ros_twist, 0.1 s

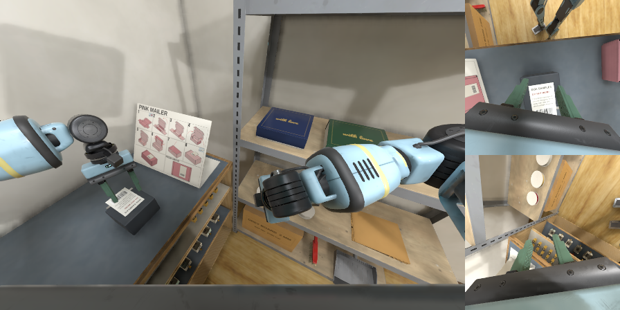R 376 -104 161, 50 -2 -87, -86 -15 -49, 40. L 391 329 180, -24 -15 -96, -67 74 5, 56. Base. Head 0 41. Camera 105 0 584, 75 0 -66, 0 -100 0

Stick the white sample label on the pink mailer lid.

right_twist: {linear: {x: 0.000, y: 0.000, z: 0.000}, angular: {x: 0.00, y: 0.00, z: 0.00}}
right_gripper: {position: 0.040}
left_twist: {linear: {x: 0.048, y: 0.141, z: 0.006}, angular: {x: -0.11, y: 0.67, z: 1.71}}
left_gripper: {position: 0.056}
cmd_vel: {linear: {x: 0.000, y: 0.000}, angular: {z: 0.00}}
head: {pan: 0.00, tilt: 0.00}
